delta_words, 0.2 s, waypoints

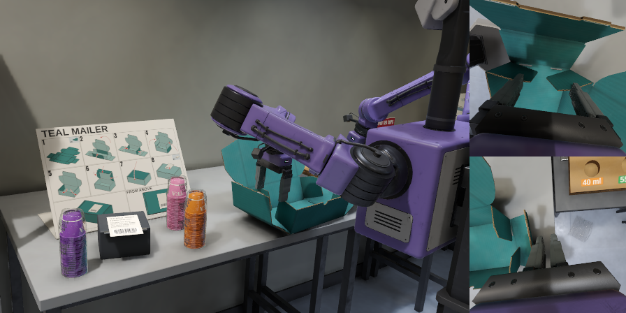R 415 417 1500, -21 95 24, 76 1 64, 14. L 131 447 1270, -3 100 5, -61 -6 79, 93. Base. Camera 1347, 1 26 96, 100 -5 0

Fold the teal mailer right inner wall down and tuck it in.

R left 10 down 25 near 7 tipnear 2 tipleft 1 open 3 L left 1 down 11 near 2 tipnear 1 tipright 1 open 1 B500500500
